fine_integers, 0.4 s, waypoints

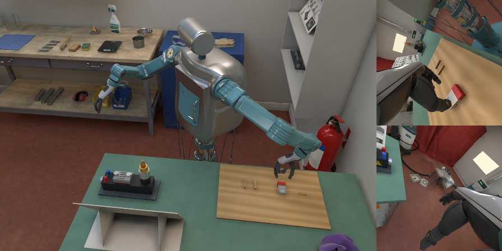R 472 -315 223, 0 0 -100, 100 0 0, 96, tips 15 -12 123, 21 106 124, 4 106 125. L -102 534 81, 23 28 -93, -77 64 0, 31, tips 15 -15 124, 15 -78 125, 6 -43 74. Base. Camera 850 1172 1283, -41 -66 -64, -84 54 -1
47158,-31461,22287,22204,22217,-4,9600,1503,-1200,12308,2121,10562,12426,405,10631,12533,-10216,53386,8094,-11921,25323,2242,3110,1489,-1464,12415,1543,-7821,12546,632,-4327,7444,0,0,0

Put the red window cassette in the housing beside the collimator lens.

47158,-31460,22283,22205,22219,-4,9600,1500,-1198,12309,2123,10560,12426,403,10630,12534,-10337,53394,2944,-11808,25369,2226,3129,1499,-1441,12415,1545,-7840,12548,632,-4327,7372,-2,-1,0
